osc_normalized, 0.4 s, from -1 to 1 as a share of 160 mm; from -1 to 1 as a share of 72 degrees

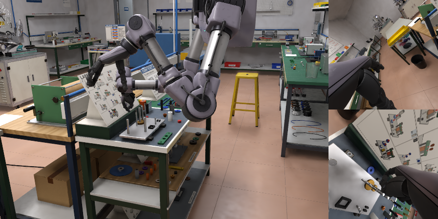R 399 -341 942, -65 -27 -72, 71 -56 -43, 0, tips 33 78 95, 26 110 121, 5 40 64, -11 37 59, -27 37 55. L 438 231 1196, 13 16 -98, -99 11 -12, 96, tips 15 12 123, 26 -105 124, 5 -106 125, -16 -106 122, -40 -102 103. Base. Camera 248 1257 1424, 0 -95 -30, -100 1 -2

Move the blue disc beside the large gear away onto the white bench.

[0.001, -0.005, -0.137, -0.001, 0.001, 0.007, 1.00, 0.000, -0.002, -0.006, 0.000, 0.000, 0.000, 0.000, 0.000, 0.000, 0.000, 0.000, 0.000, 0.000, 0.000, 0.000, 0.000, 0.000, 0.000, 0.000, 0.000, 0.000, -1.00, 0.000, 0.000, 0.000, 0.000, 0.000, 0.000, 0.000, 0.000, 0.000, 0.000, 0.000, 0.000, 0.000, 0.000, 0.000, 0.000, 0.000, 0.000]
